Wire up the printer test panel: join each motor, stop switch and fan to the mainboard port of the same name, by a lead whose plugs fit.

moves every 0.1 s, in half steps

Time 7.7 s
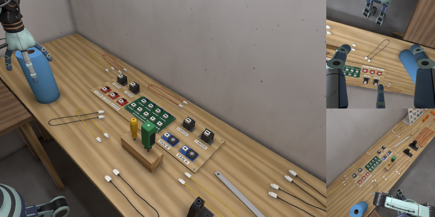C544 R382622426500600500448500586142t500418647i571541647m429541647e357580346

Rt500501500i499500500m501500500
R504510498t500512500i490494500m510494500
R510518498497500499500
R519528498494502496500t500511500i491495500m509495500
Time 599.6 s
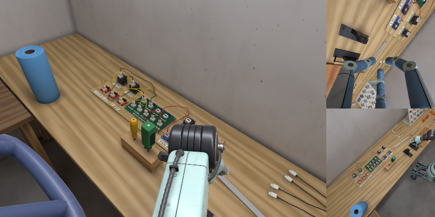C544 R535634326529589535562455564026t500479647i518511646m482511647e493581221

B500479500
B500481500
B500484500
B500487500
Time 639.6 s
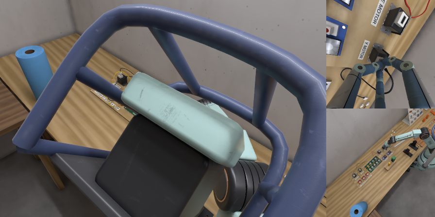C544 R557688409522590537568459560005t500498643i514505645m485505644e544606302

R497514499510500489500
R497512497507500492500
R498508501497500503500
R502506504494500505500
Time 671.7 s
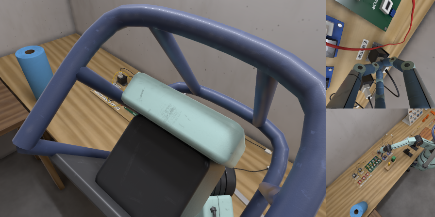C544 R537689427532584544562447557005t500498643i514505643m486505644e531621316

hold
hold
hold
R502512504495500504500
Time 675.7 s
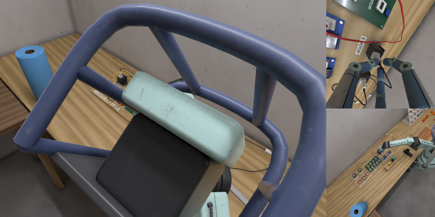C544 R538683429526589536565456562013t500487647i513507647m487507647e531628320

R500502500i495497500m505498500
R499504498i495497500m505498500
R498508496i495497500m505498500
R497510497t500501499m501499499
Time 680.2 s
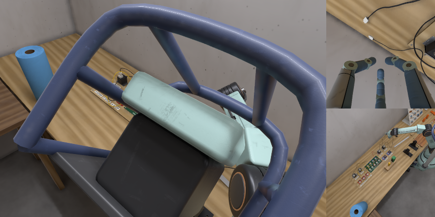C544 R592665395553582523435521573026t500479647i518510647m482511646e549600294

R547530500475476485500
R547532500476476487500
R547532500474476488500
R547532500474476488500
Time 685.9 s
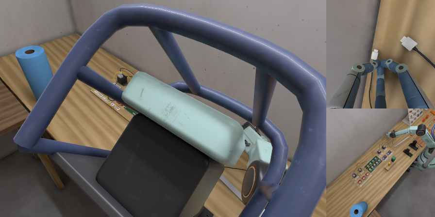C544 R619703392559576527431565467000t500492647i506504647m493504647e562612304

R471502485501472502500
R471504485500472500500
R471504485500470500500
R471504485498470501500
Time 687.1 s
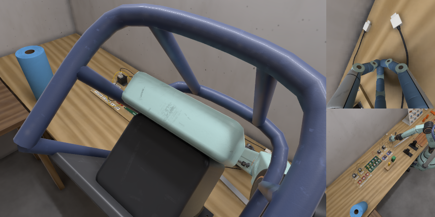C544 R600705384543576548449565443000t500492647i507503647m493503647e558599290

R510504508
R526504514
R532504516i496500498
R532504516
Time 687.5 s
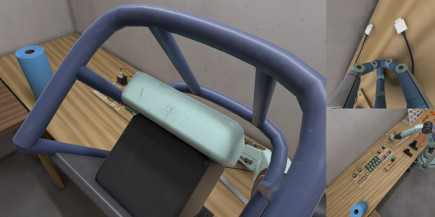C544 R605705387543577548449564443000t500492647i506503646m493503647e559601292

R528504513
R521504512
R517504508
R511504506
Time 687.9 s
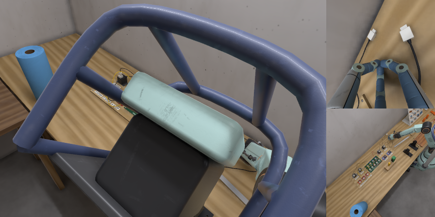C544 R608705389542577548449564443000t500492647i506504646m493503647e561602293

hold
hold
R501498502
R503488501499506498500t500501498i499501499m502501498
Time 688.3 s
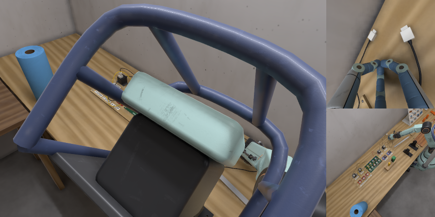C544 R609704389543577548449564443000t500493647i506504647m493504647e561603293

R505476502497512497500t500492499i506506500m494504499
R507474506496522495500t500482500i514509500m487508500
R509478509497530493500t500482501i516510501m486509501
R513484514496536491500i512507500
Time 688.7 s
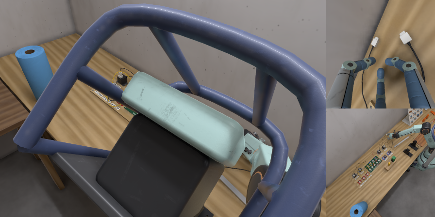C544 R611699390554576537442565451029t500476647i519513647m482511646e559603295

R514488516496536491500t500496500i506503500m495503500
R516494515498536490500i501500500
R515496513499536489500t500501500
R517498512501536488500
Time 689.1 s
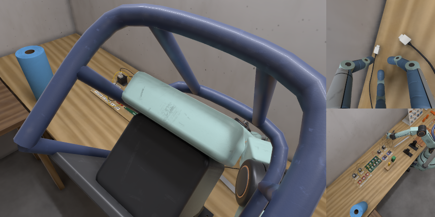C544 R614698392567572520436569467034t500474647i522514647m479513646e557611303

R516498515502536490500t500501500i500499500
R517500514504536489500i500499500
R517500512506536489500m500499500
R514502511506534489500t500501500i499498500
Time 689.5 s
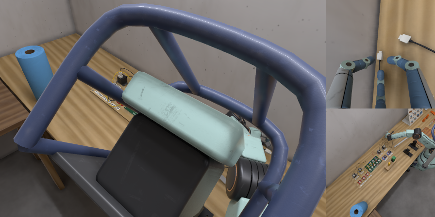C544 R618697395575566502435575487034t500475647i522513647m479512646e557622313

R514502511508534488500
R516502510510534489500i499499500
R517504512511532490500
R523510511506522493500
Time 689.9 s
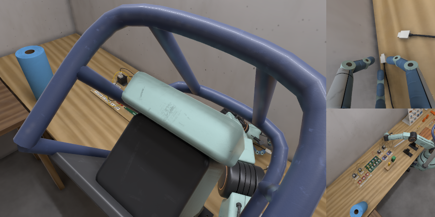C544 R622698397578561488439579508032t500476647i521512647m479512646e556636321

R528516509503508497500
R522512505
R510504502
hold
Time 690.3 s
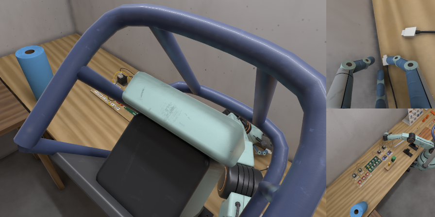C544 R625700398579560487440580509032t500476647i521512647m479512646e558642323

R500502500
hold
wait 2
R502500499
R506504499
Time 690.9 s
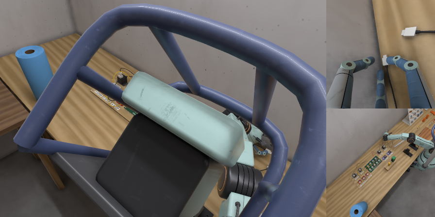C544 R626700398579560487440580509032t500476647i521512647m479512646e558642323

R508506498
R508508498
R505508497
R504510498
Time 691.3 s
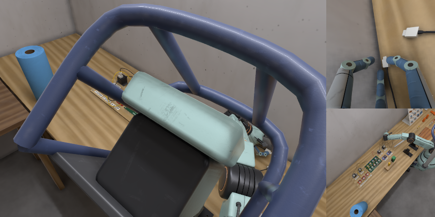C544 R627702397579560487440580509032t500476647i521512647m479512646e559643323

R502510499
R500510500
R500508500
R500500500
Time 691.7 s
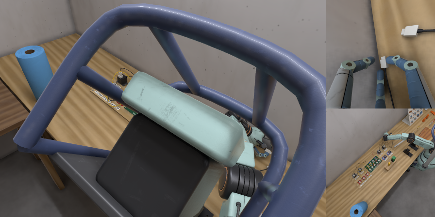C544 R627703397579560488440580509031t500476647i521511646m479511646e559644323

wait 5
Rt500501500i499500500
Rt500505500i496498500m504498500
hold
Rt500505500i496498500
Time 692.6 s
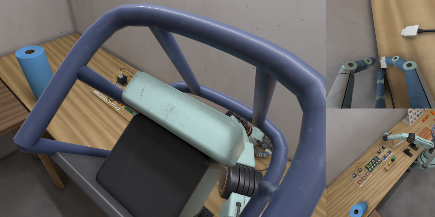C544 R627703397579560487440580509026t500479647i518510647m481510646e559644323

Rt500505500i496498500m504498500
Rm504498500
Rt500503499i496497498m504498499
Rt500501500i499500500m500501500
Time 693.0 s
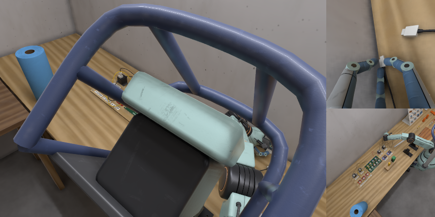C544 R627703397579560488440580509017t500484646i514508646m485508646e559644323

Ri499500500m501500500
hold
R500502500
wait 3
R500502500
Rm500500501
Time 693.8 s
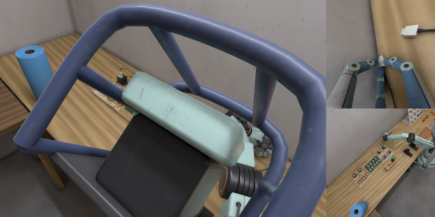C544 R627704397579560488440580509016t500484647i514508647m486508646e559644323

hold
Rm501500501
hold
hold
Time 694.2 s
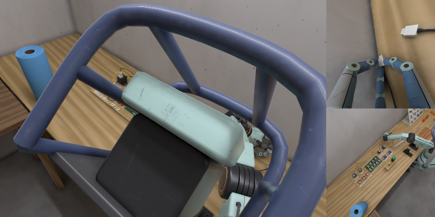C544 R627704397579560488440580509015t500484647i514508647m486507647e559644323

hold
hold
Rm500501499
R497500499
R496502495
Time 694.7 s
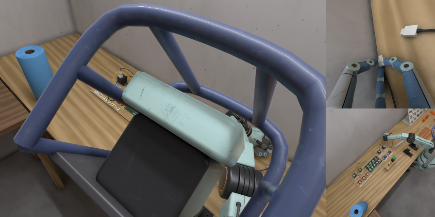C544 R627704397579560488440580509016t500484647i514508647m486508646e559643323

R492502493
R489502490m501501500
R485500487
R482500484
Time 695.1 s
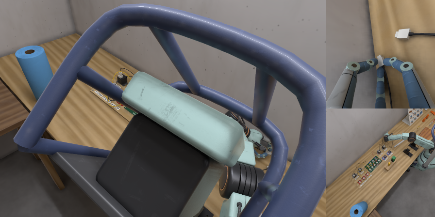C544 R624704395579560488440580509015t500484647i514508646m486508646e558639322

R479500483
R476500480
R475500479
R476500480
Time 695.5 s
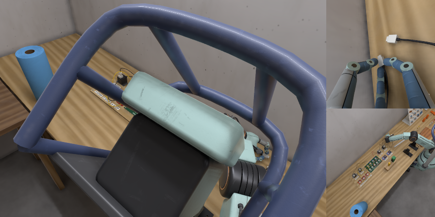C544 R619704390579560488441580509015t500484647i514508646m486508646e556633319

R477500480
R477500480
R478500481
R482500484
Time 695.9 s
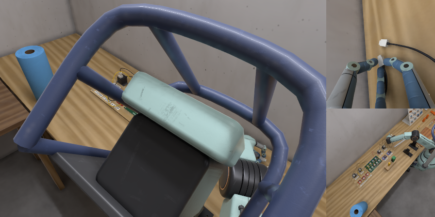C544 R614704386579560488440580509015t500484647i514508647m486508646e555627317

R486502489
R490500493
hold
R499500498
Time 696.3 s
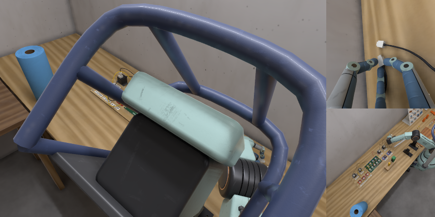C544 R613704385579560488440580509015t500484647i514508647m486508646e554626316

hold
hold
hold
R500502500502494499500
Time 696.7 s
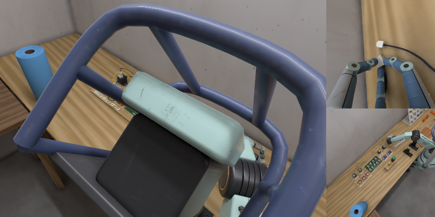C544 R613704385579560488440580509015t500484647i514508647m486508646e554625316

R501502497502488499500m500500501
R500500496500482500500
R502500495500476500500
R500500496500472500500m500501500
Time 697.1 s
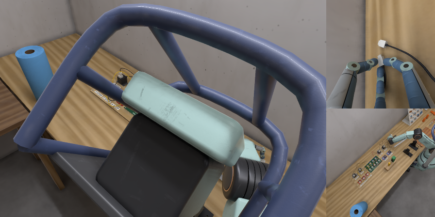C544 R613704384580560501440580500015t500484647i513508646m486507647e554620312

R500500496500472500500i501500500
R502500495500472500500
R502500495500472500500m501501499
R500500496500472500500i500501501
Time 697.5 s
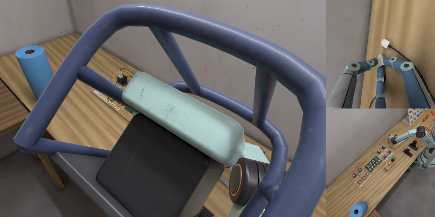C544 R613704384578560517442580487016t500484647i514508646m486508647e555613306

R501500497500472500500
R502500495500472500500m501501500
R502500495500472500500
R503500497500472500500i500501500
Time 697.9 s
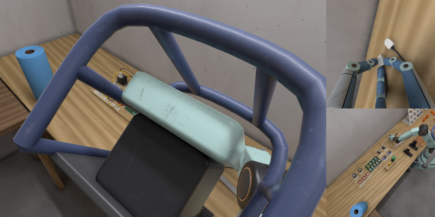C544 R613704383573560533446580475016t500484647i514508647m486508647e557607300

R504500498500472500500
R503500503500478500500
R505500506500486500500
R506500513500492500500
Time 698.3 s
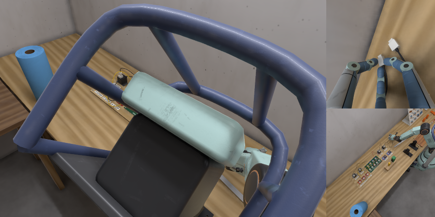C544 R614704384567560543450580468016t500484647i514508647m487508647e559605297

R506500517i499500499
R505500515
R502500510t500494500i504503499m495503500
Rt500493500i507504500m492504500
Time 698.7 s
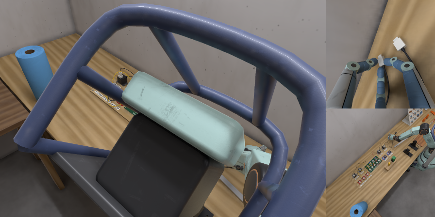C544 R615704387567560544450580467019t500482647i515509646m485509646e559606298

R501496502m492504500
R501496502500502500500t500497500m494503500
R499496503500504500500
R496496502500514500500i500500501m500500501
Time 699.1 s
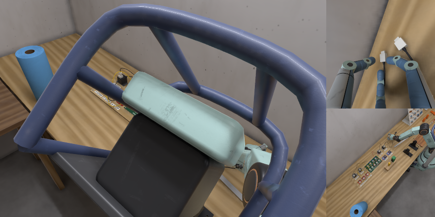C544 R615703387568560542449580469031t500477647i521512646m479513646e559606298

R495496503500522500500i499500500m501499500
R494496505500526500500
R494496505500528500500
R494498505500530500500
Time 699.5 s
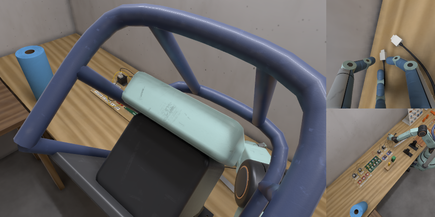C544 R614702388575560528444580480030t500477647i520512647m479512646e556609302

R495498504500530500500
R494498505500528500500
R494496505500528500500
R494496505500528500500
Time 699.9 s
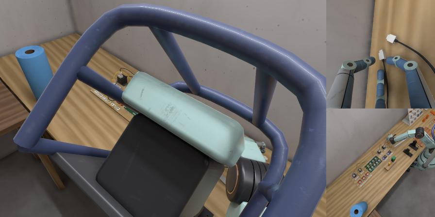C544 R612701388579560511440580492030t500477647i520512646m479512646e554615308

R494498505500528500500
R495496504500528500500
R495496504500526500500
R497498503500516500500
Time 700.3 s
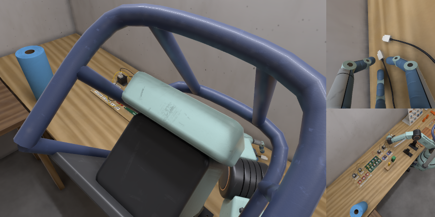C544 R611701389580560495440580504030t500477647i520512646m479512646e553622314

hold
hold
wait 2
R502502499500502500500
R506502499500506500500
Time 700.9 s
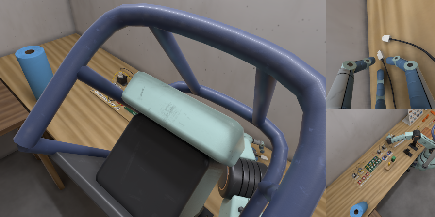C544 R611701389580560494440580505030t500477647i520512646m479512646e553624315

R511502499500508500500
R511502499500510500500
R511504499499510498500
R513504500499510498500
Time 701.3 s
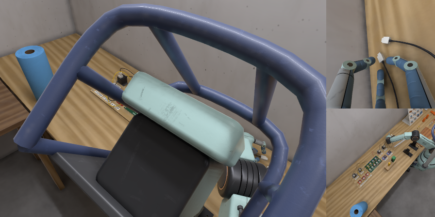C544 R613701389579560489441580509030t500477647i520512646m479512646e554627317

R513504500500510500500
R511504499500510500500
R511502499500510500500
R511504499500510500500
